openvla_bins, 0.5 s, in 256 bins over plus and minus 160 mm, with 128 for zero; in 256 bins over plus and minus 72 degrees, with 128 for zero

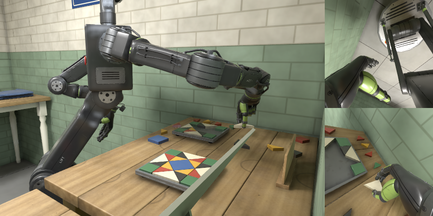R 334 63 958, 0 98 21, 11 -21 97, 29, tips 15 24 125, 24 68 125, 6 69 125, -10 42 56, -22 42 51. L -355 128 1219, -78 54 -33, -28 -76 -58, 96, tips 15 12 123, 21 -106 124, 4 -106 125, -13 -107 122, -28 -104 102. Base. Camera 1135, 0 -98 -21

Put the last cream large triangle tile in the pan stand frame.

81 130 121 128 73 116 39 128 128 128 128 128 128 128 128 128 128 128 128 128 128 128 128 128 128 128 128 128 255 128 128 128 128 128 128 128 128 128 128 128 128 128 128 128 128 128 128
